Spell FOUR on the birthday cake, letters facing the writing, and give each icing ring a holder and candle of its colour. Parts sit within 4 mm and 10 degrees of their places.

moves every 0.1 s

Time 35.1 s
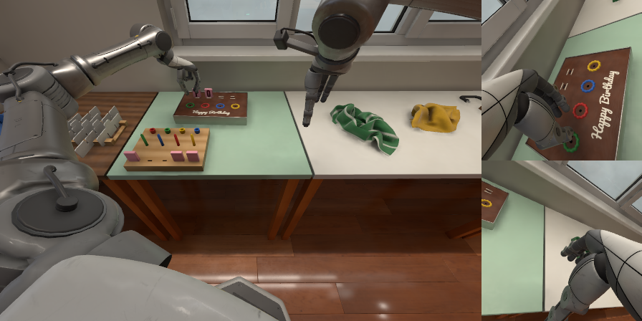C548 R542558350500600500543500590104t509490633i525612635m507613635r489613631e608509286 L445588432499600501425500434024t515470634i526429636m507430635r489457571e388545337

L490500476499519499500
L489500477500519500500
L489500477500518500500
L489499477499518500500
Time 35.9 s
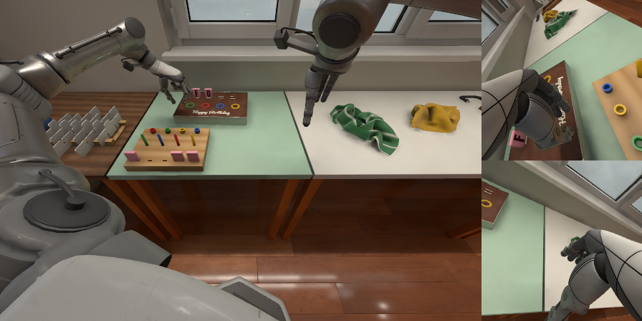C548 R542558350500600500543500590104t509490633i525612635m507613635r489613631e608509286 L435589412500600501401500485024t515470634i526429636m507430635r489457571e381542329

L489500476499518500500e498499498
L489500477499519500500e499500498
L489500477499519500500
L489500477499518500500
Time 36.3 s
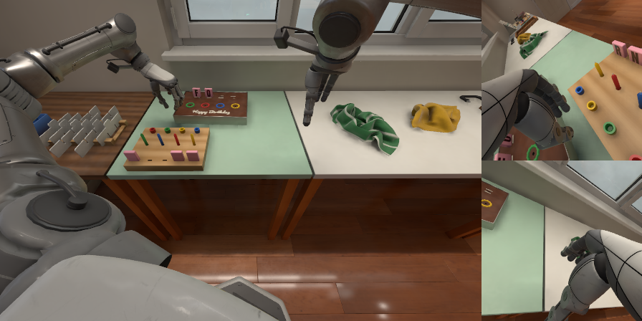C548 R542557350500600500543500590104t509490633i525612635m507613635r489613631e608509286 L430588403500600501401500513024t515470634i526429636m507430635r489457571e378540327

L490500477499518500500
L490500476499519500500
L489500476500519501500
L489500477500518501500
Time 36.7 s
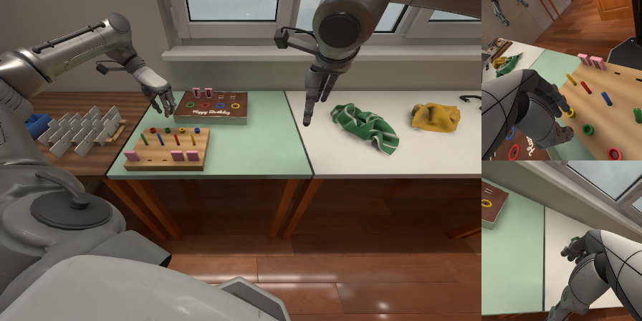C548 R542557350500600500543500590104t509490633i525612635m507613635r489613631e608509286 L426589393500600501408500540024t515470634i526429636m507430635r489457571e376539324

L489500477499518500500
L489500476499519500500
L489500477499519500500
L490500477499518500500
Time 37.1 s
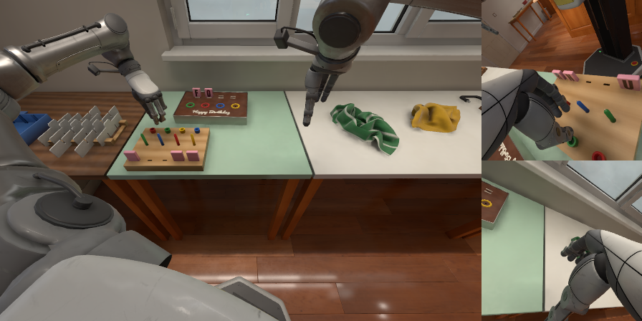C548 R542557350500600500543500590104t509490633i525612635m507613635r489613631e608509286 L421589384501600501421500561024t515470634i526429636m507430635r489457571e374537321

L490501476499518500500
L489500476500519501500
L489500477500519501500
L490500477499518500500
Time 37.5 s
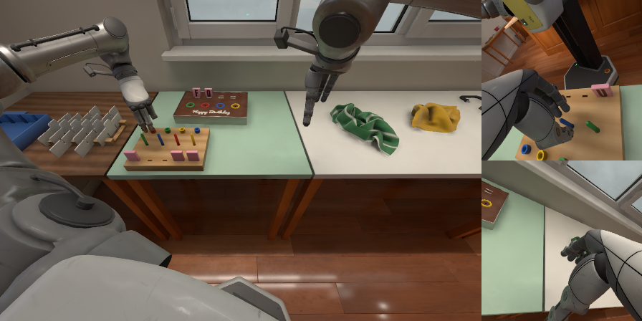C548 R542557350500600500543500590104t509490633i525612635m507613635r489613631e608509286 L416590374500600501444499583024t515470634i526429636m507430635r489457571e372533317

L490502477499518500500
L489502477500518500500
L489501476500518500500
L490501476499518501500
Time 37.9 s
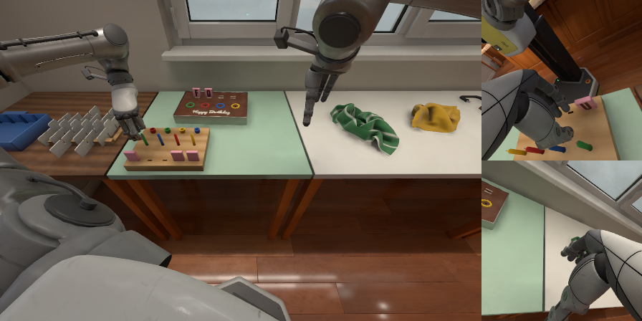C548 R542557350500600500543500590104t509490633i525612635m507613635r489613631e608509286 L411591364501600501469500595024t515470634i526429636m507430635r489457571e370528312

L490502477499518501500
L490504479500518500500
L492506481500515500500
L494507485500511500500
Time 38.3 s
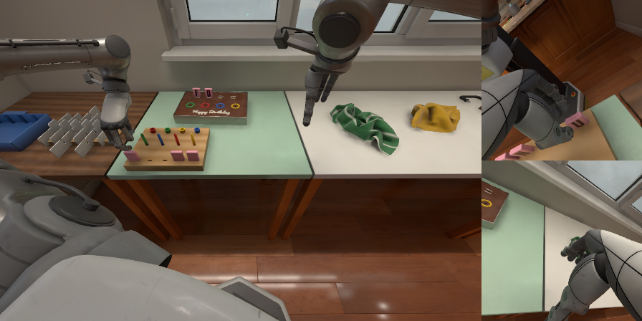C548 R542557350500600500543500590104t509490633i525612635m507613635r489613631e608509286 L407593355501600500495500600024t515470634i526429636m507430635r489457571e369522308

L497504491500506500500
hold
L500499499
hold
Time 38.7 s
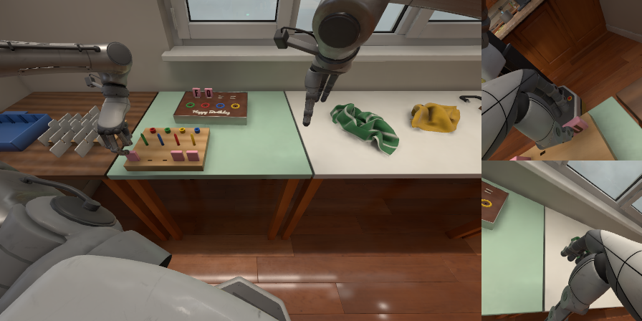C548 R542557350500600500543500590104t509490633i525612635m507613635r489613631e608509286 L406594353501600500500500600024t515470634i526429636m507430635r489457571e369520307

hold
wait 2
L500500499
hold
hold
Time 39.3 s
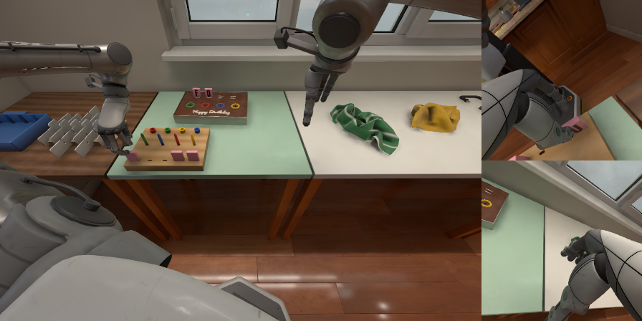C548 R542557350500600500543500590104t509490633i525612635m507613635r489613631e608509286 L406595353501600500500500600024t515470634i526429636m507430635r489457571e369520307

hold
L501505498500500501500
L501511498t500498500i500502500m500502500
L500515499t501495500i500506500m500505500
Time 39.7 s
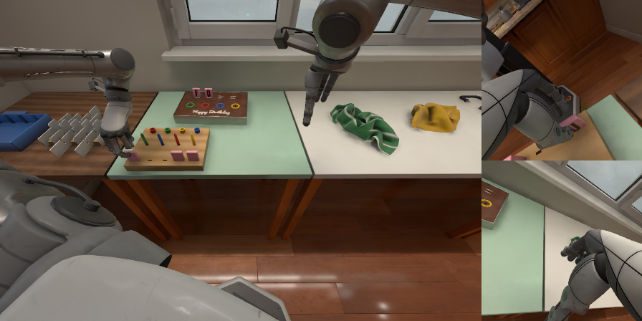C548 R542557350500600500543500590104t509490633i525612635m507613635r489613631e608509286 L406598353500600500500500600022t515469634i526431636m507431635r489457571e369522308

L500515499m500505500
L500512498t501496500i500506500m500506500
L501508498t501497501i500506500m500506500
Lt500497501i500506500m500506500
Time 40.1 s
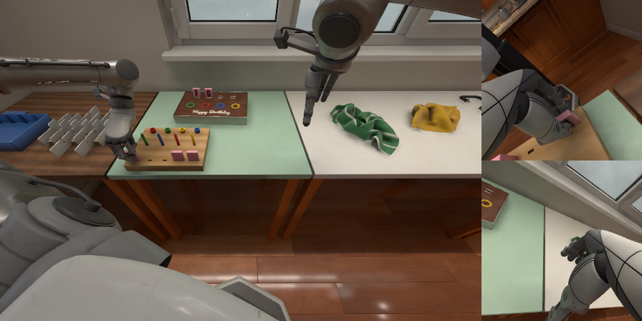C548 R542557350500600500543500590104t509490633i525612635m507613635r489613631e608509286 L406603353500600500500500600010t516464635i526438636m507438636r489457571e369525309

L500500499t500501500m500503500
Lt501493497i499503498m499502498
Lt502485495i498505497m499504497r500500497
Lt502480493i498507497m499506496
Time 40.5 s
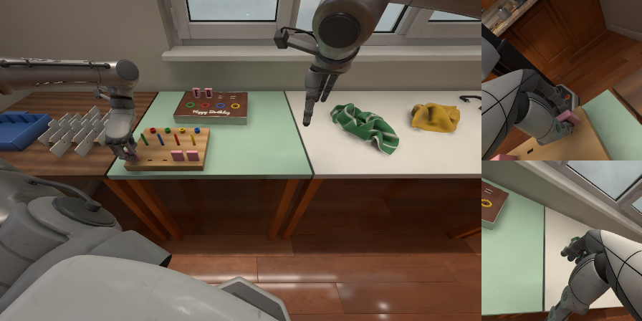C548 R542557350500600500543500590104t509490633i525612635m507613635r489613631e608509286 L406604353500600500500500600008t516463634i526439635m507439635r489456570e369525309

Lt502483494m500507497r500500497
L501493498t501484495i498509497r500500497
L501484499t501485495m499508497r500500497
L501473501t501485495r500500497
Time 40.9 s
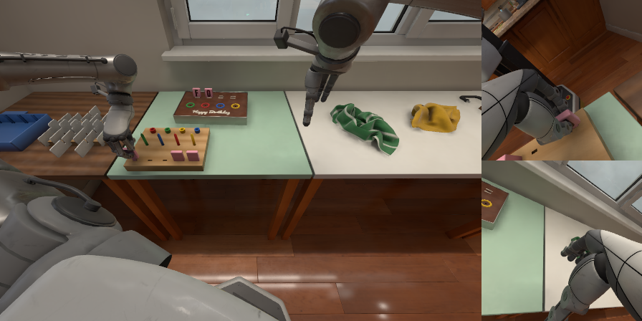C548 R542557350500600500543500590104t509490633i525612635m507613635r489613631e608509286 L406599353500600500500500600007t516462634i526439636m507439635r489456565e369524308

L503463504t501484495r500499497
L506464508500498500500t501484495r500499497
L509474512500493500500t501484495r500499497
L512484516500488500500t501484495r500499498
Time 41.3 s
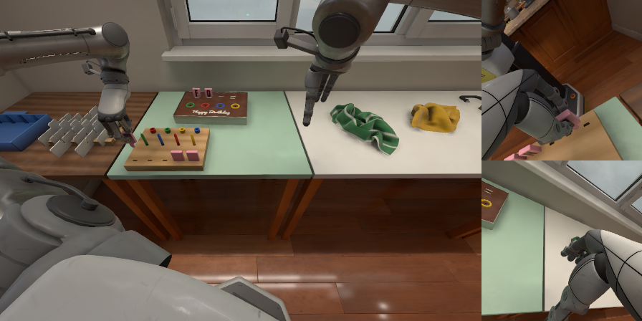C548 R542557350500600500543500590104t509490633i525612635m507613635r489613631e608509286 L409586358500600500493500600007t516462634i526439636m506439635r489455562e369523309

L513489518499484500500t501484495
L513491519500482500500t500484495r500498499e506516517
L514493519500482500500t500484495e506513514
L514494518500482500500t500484495
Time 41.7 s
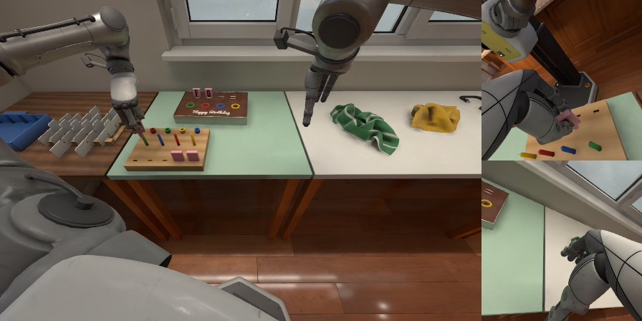C548 R542558350500600500543500590104t509490633i525612635m507613635r489613631e608509286 L415583367500600499466501594007t516462634i526439636m506439635r489453560e372529315

L514496519501482500500t500484495
L513497520501482500500t500484495
L513498520501482500500t500484494
L514499519500482500500t500484494
